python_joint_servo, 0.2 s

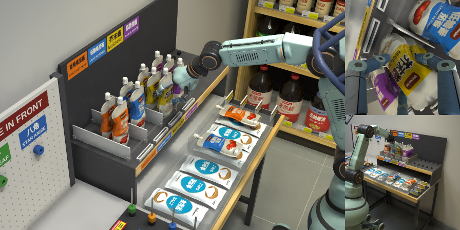R joints -6 9 89 -10 33 13, 624 46 279, 61 -1 -79, 79 -1 61, 56, tips 0 -36 147, 31 18 147, -31 18 147. Torso joints 118. Base. Camera 9 1290 1214, 34 -72 -60, -89 -46 4
arm.servo_j([-0.110, 0.152, 1.553, -0.174, 0.578, 0.224])
arm.gripper.move(0.056)
arm.move_thumb(0.000, -0.036, 0.147)
arm.move_index(0.031, 0.018, 0.147)
arm.move_middle(-0.031, 0.018, 0.147)
torso.move(0.118)
base.move(0.000, 0.000, 0.000)

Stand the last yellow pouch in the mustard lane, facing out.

arm.servo_j([-0.115, 0.158, 1.557, -0.184, 0.568, 0.236])
arm.gripper.move(0.054)
arm.move_index(0.029, 0.019, 0.146)
arm.move_middle(-0.029, 0.019, 0.146)
